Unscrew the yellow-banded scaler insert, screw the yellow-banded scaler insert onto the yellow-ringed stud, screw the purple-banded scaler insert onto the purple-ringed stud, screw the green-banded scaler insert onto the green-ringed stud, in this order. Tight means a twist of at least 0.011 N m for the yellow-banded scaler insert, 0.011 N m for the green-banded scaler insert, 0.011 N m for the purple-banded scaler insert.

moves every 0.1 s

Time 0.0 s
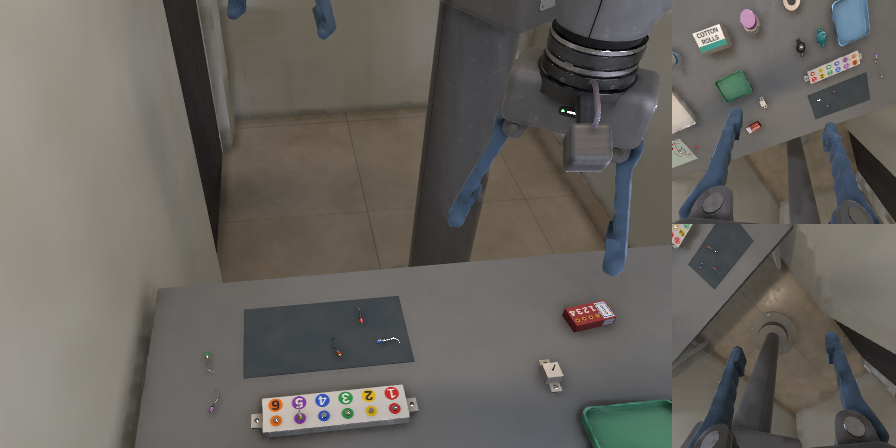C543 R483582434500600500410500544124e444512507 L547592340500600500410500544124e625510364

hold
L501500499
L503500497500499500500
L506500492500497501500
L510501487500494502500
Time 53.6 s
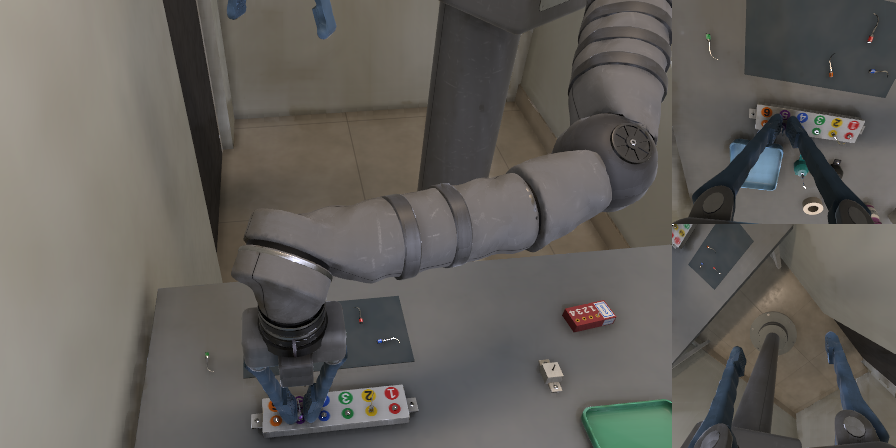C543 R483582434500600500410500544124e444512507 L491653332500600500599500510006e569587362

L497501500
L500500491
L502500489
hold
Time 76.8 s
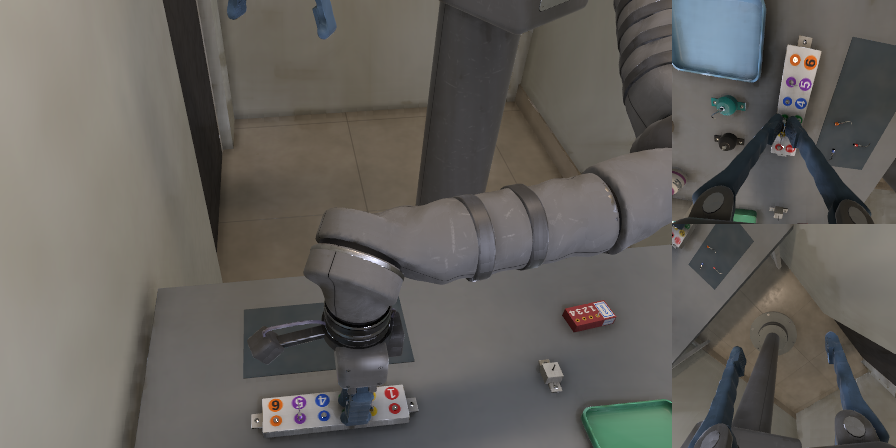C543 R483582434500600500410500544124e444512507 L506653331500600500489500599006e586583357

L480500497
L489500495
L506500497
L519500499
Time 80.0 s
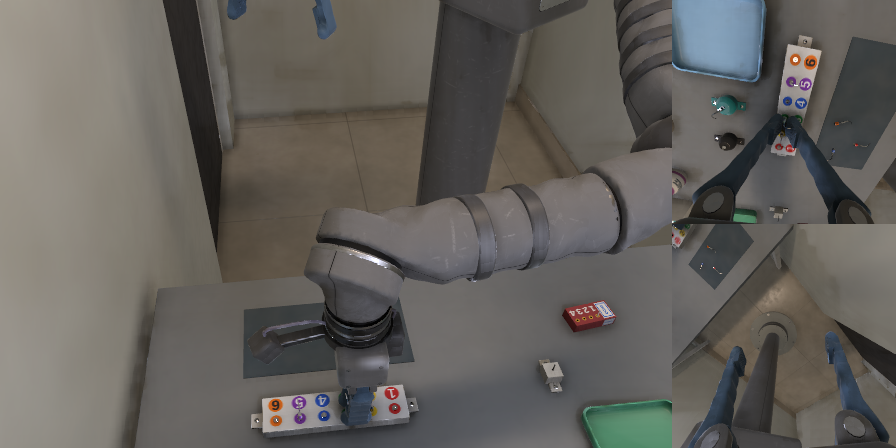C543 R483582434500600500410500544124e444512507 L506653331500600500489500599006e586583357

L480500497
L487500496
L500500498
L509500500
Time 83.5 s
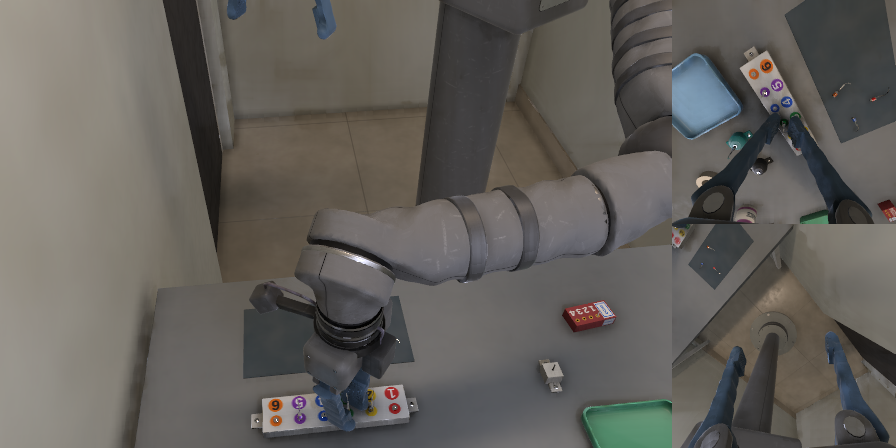C543 R483582434500600500410500544124e444512507 L504653331500600500553500584014e584585358

L497488502
L499481502
L499466504
L499452508
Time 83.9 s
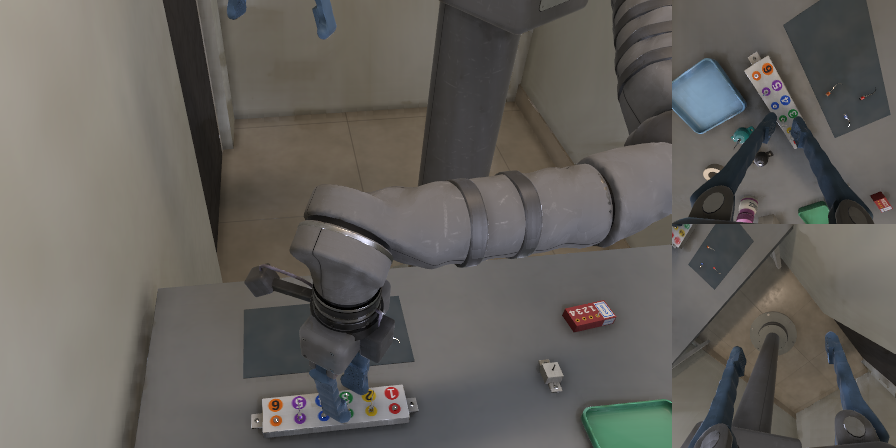C543 R483582434500600500410500544124e444512507 L504646332500600500554500584024e584582357

L498444519
L497444531
L497450538
L497457539501500499500
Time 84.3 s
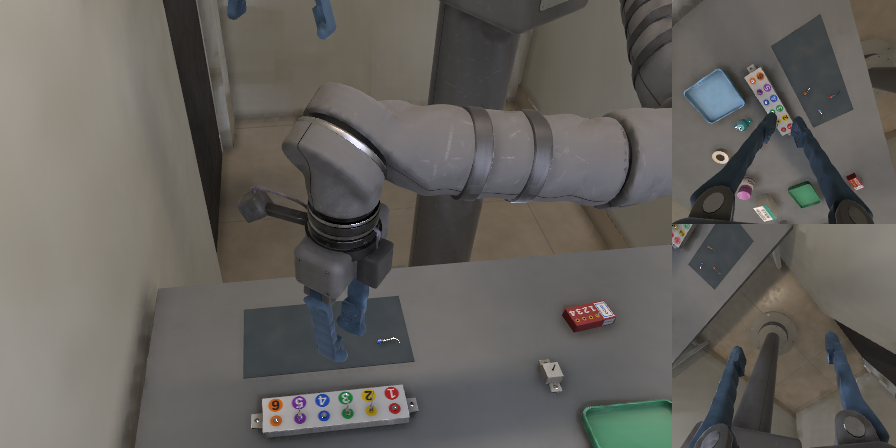C543 R483582434500600500410500544124e444512507 L503628341499600499554501584024e585574354

L498468532
L498478523
L499488513
hold
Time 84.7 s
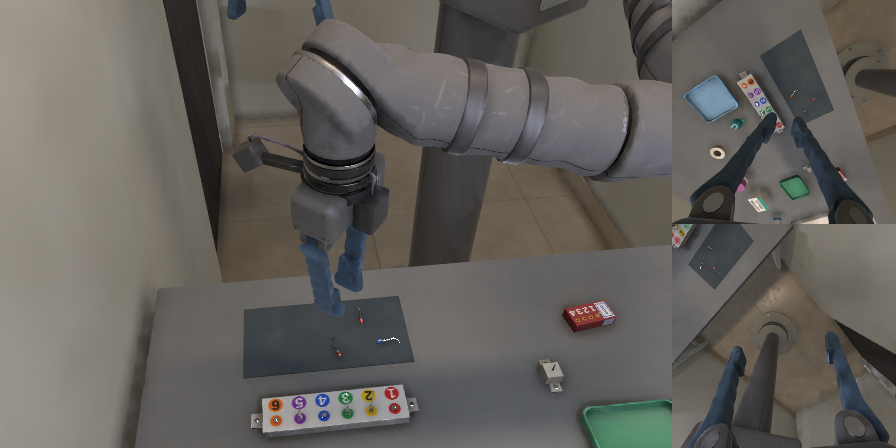C543 R483582434500600500410500544124e444512507 L502621348500600500554500584024e585569353

hold
L500500501
hold
hold
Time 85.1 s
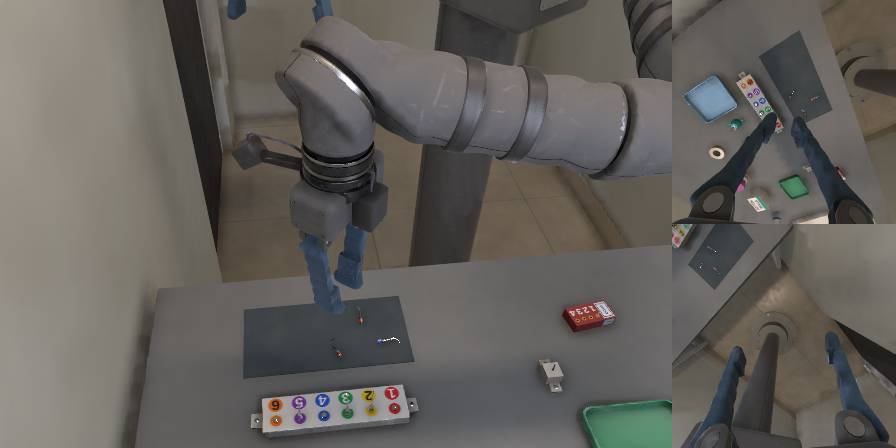C543 R483582434500600500410500544124e444512507 L502621349500600500554500584024e585569353

hold
hold
hold
hold
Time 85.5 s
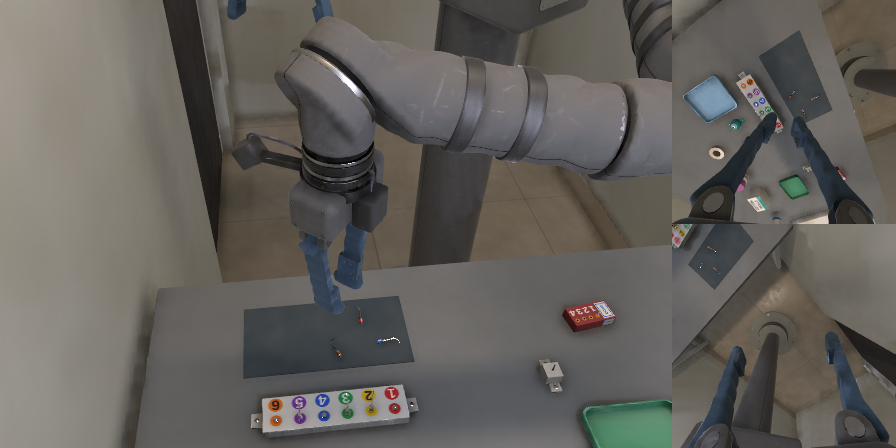C543 R483582434500600500410500544124e444512507 L502621349500600500554500584024e584569353

done
